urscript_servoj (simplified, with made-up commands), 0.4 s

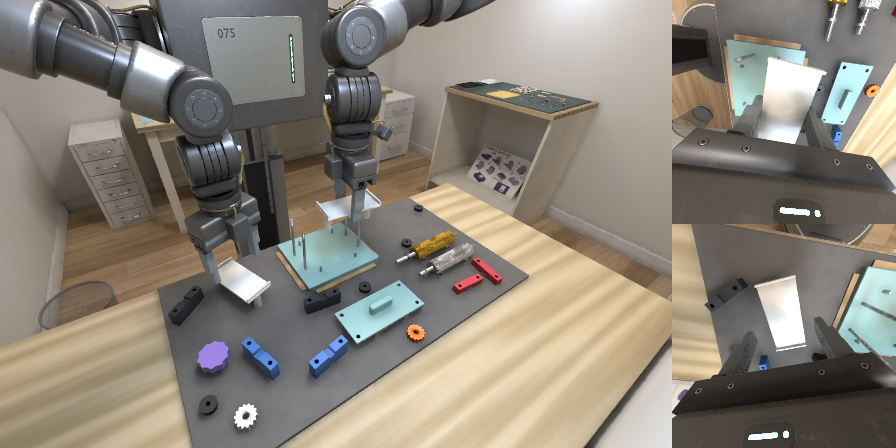R joints 107 24 -122 123 -61 -1 161, 430 -187 101, 0 0 -100, -40 92 0, 80. L joints 109 5 -110 108 -68 12 99, 452 43 162, 0 1 -100, 100 -6 0, 55. Torso joints 770. Base. Camera 880 -238 497, -69 41 -59, 50 87 1
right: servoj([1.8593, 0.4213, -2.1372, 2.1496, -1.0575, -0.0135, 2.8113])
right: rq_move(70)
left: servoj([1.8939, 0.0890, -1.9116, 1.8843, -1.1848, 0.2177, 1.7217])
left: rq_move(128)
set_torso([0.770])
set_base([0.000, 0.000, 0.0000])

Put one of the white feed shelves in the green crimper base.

right: servoj([1.8599, 0.4213, -2.1368, 2.1521, -1.0577, -0.0145, 2.8136])
left: servoj([1.7450, 0.0098, -1.9683, 1.7587, -1.1499, 0.0941, 1.7721])
left: rq_move(150)
set_base([0.000, 0.000, 0.0004])
